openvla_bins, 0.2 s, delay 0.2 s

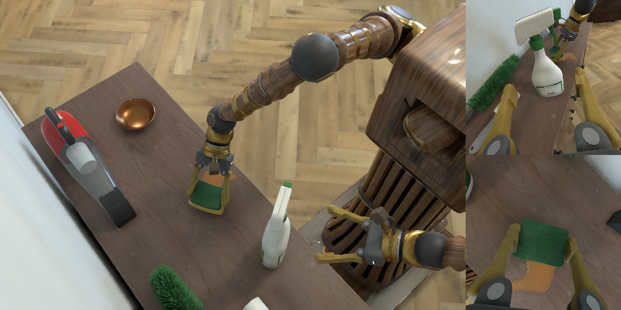R -64 103 1176, -18 91 38, -95 -26 17, 78. L 201 168 970, -88 -8 48, 33 -82 47, 100. Camera 1919, -3 -51 -86

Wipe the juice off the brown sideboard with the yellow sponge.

126 134 134 129 129 126 196 128 128 128 128 128 128 255
